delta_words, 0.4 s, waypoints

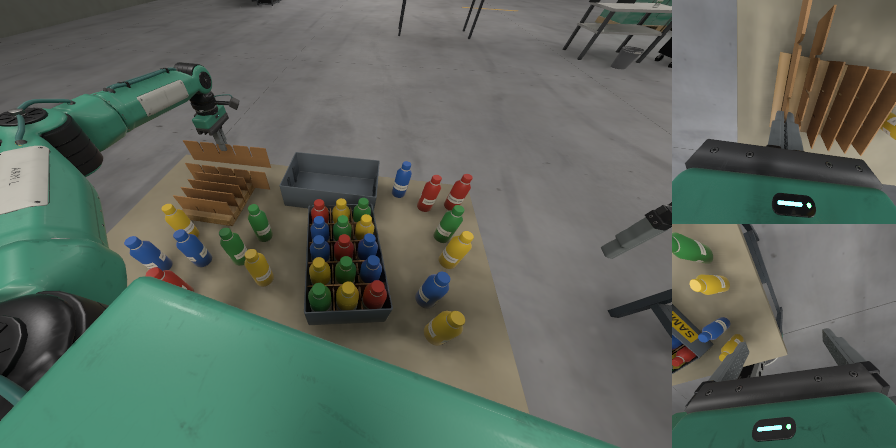R 482 293 164, 0 100 0, 95 0 -31, 110. L -390 443 695, 1 100 0, -18 1 -98, 2. Base. Head 18 51. Camera 591, 0 78 62, 100 0 0

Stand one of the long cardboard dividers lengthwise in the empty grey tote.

R down 1 tipaway 0 L right 84 up 37 near 9 tipaway 0 close 2 B500500500 E499500
